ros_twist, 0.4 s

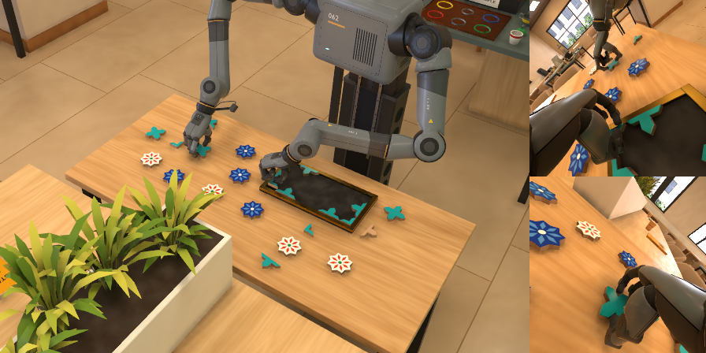R 428 -364 7, 0 -1 -100, 100 5 0, 24, tips 17 18 107, 26 74 109, 6 43 74, -13 40 67. L 414 -66 30, 4 1 -100, -26 96 0, 0, tips 17 -36 108, 25 -56 109, 6 -45 63, -14 -43 56. Base. Camera 1612 747 1364, -60 -43 -67, -60 80 3

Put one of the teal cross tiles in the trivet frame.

right_twist: {linear: {x: 0.000, y: 0.000, z: 0.002}, angular: {x: 0.00, y: 0.00, z: 0.00}}
right_gripper: {position: 0.004}
right_thumb: {thumb_x: 0.002, thumb_y: 0.010, thumb_z: -0.002}
right_index: {index_x: 0.000, index_y: -0.009, index_z: -0.005}
right_middle: {middle_x: 0.000, middle_y: 0.000, middle_z: -0.008}
right_ring: {ring_x: 0.000, ring_y: 0.000, ring_z: -0.008}
left_twist: {linear: {x: -0.002, y: 0.001, z: 0.017}, angular: {x: 0.00, y: 0.00, z: 0.00}}
left_gripper: {position: 0.003}
left_thumb: {thumb_x: -0.001, thumb_y: 0.015, thumb_z: 0.004}
left_index: {index_x: 0.001, index_y: -0.015, index_z: 0.005}
left_middle: {middle_x: 0.000, middle_y: 0.001, middle_z: 0.005}
left_ring: {ring_x: 0.000, ring_y: 0.001, ring_z: 0.004}
cmd_vel: {linear: {x: 0.000, y: 0.000}, angular: {z: 0.000}}
